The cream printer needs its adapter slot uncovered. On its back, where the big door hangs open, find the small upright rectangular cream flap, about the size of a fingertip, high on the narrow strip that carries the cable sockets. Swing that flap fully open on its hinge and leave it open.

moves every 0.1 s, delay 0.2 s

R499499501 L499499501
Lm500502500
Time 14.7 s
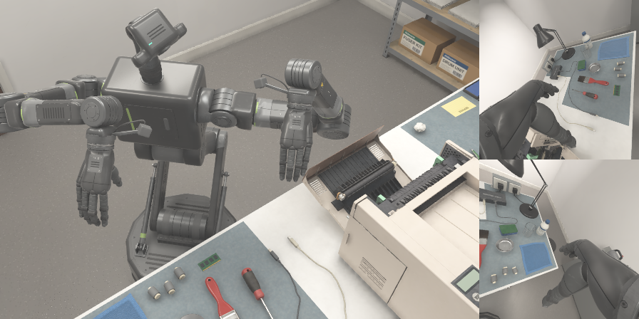C548 R423719416500600500484500401096t515488623i521606624m504606625r487607622l472604602e354692465 L531717449500600500516500599096t515512623i521394624m504394625r487393622l472396602e570732501

Li498500500m500519499r500511501l500502501
Li496500500m500544485r500542494l502524507
Li495500500m501556462r502564467l506554496
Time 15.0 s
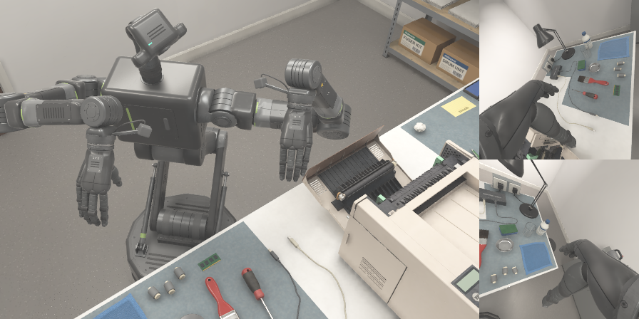C548 R423719416500600500484500401096t515488623i521606624m504606625r487607622l472604602e354692465 L531717449500600500516500599096t515512623i521394624m504395625r487393622l472396602e570732501

Li496500500m502543456r503553448l507562468
Lm502520467r502526452l504540454
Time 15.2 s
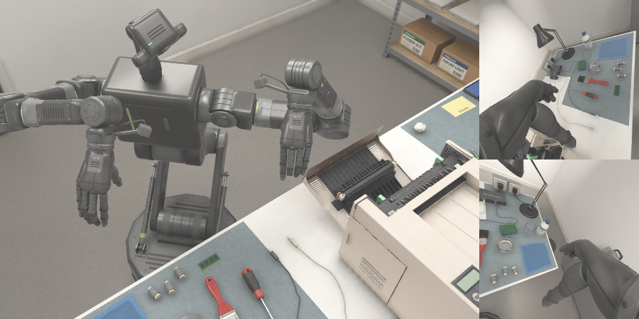C548 R423719416500600500484500401096t515488623i521606624m504606625r487607622l472604602e354692465 L531717449500600500516500599087t515512623i518395624m504426619r487420621l473409608e570732501

Lm501505486l502514464
Lm501502493r500500492
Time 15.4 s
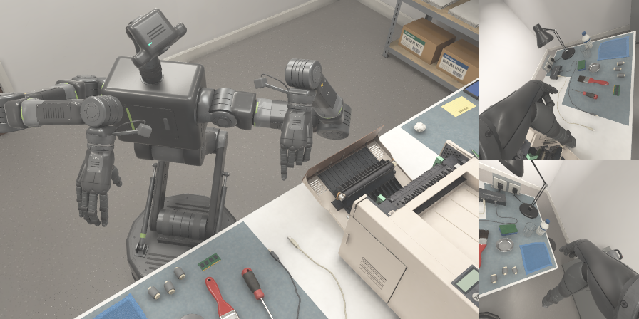C548 R423719416500600500484500401096t515488623i521606624m504606625r487607622l472604602e354692465 L531717449500600500516500599073t515512623i516395624m505454586r490460582l478458588e570732501

Li500503501m500500495r500499497l501499493
L502501499500502498500t500494501i500511501
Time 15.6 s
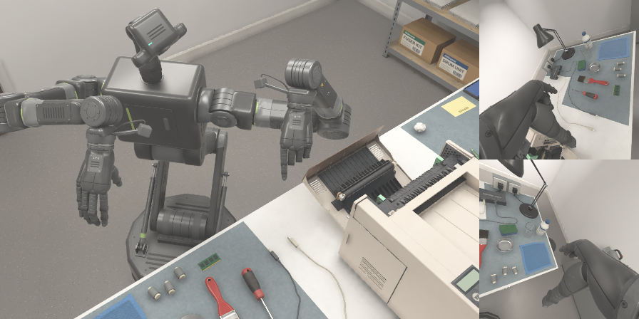C548 R423719416500600500484500401096t515488623i521606624m504606625r487607622l472604602e354692465 L531717449500600500516500599072t515512623i515395624m506457579r490461568l478462565e570732501

L507504496501505494500t500489502i500516500
L511508494503508490500t500488501i500514496
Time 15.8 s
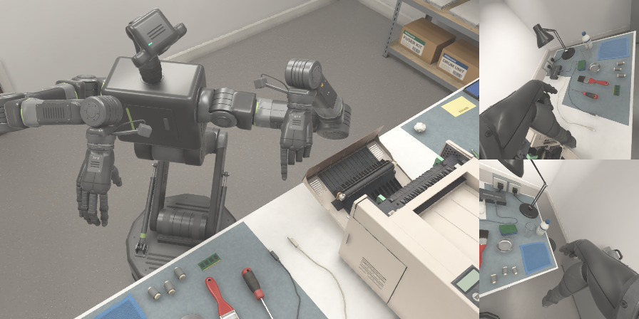C548 R423719416500600500484500401096t515488623i521606624m504606625r487607622l472604602e354692465 L531718449500600500516500599071t515512623i515396624m506457575r490460566l479461561e570732501

L514510494503511487500t500489500i500512489
L514511495504513485500t500490494i501512484
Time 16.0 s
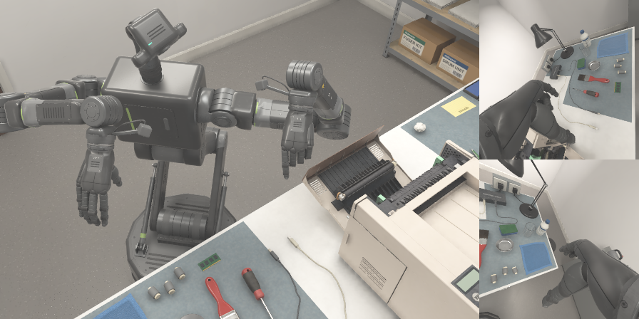C548 R423719416500600500484500401096t515488623i521606624m504606625r487607622l472604602e354692465 L533719448505600501520498598058t515505625i515408625m506457574r490460566l479461560e570732501

L514511496504514484500t500489487i501511487
Re501501500 L513510497504514484500t500488483i500503492e501499505
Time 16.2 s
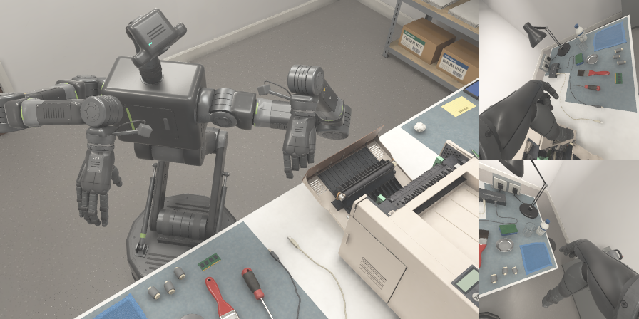C548 R423719416500600500484500401096t515488623i521606624m504606625r487607622l472604602e354692465 L536721446514599503528494596047t515498624i516416618m506456574r490460566l479461559e570732501

L513510498503513485500t501490487i500502498e501501506
L513511499503514484500t499496497i500503499e502501507
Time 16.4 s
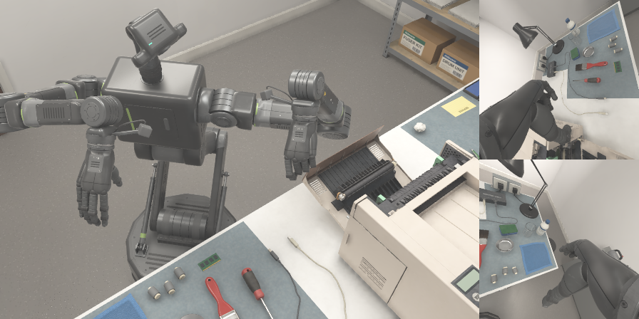C548 R423719416500600500484500401096t515488623i521606624m504606625r487607622l472604602e354692465 L539723446525597504536487593035t516490617i516424609m506456574r490460566l479461559e570732500

Re501498501 L513511500504514483500t500492501i502510498m500500498r500500498l500500498e501501507
L511509500504514484500t500498498i500501500m500500501r500500501l500501500e501502506
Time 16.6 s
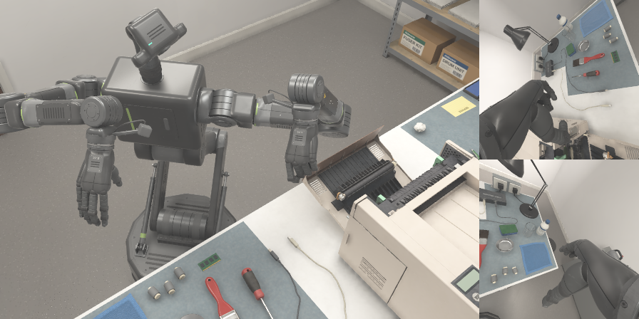C548 R423719416500600500484500401096t515488623i521606624m504606625r487607622l472604602e354692465 L542725445535594503542481589029t516484608i516424607m506456574r490460566l479461559e570732501

L510510500504514485500t501495497i501504499m500500499r500500499l500500499e501503505
L510509500503514485500t500504497i499495501m500500501r500500501l500500501e501504506
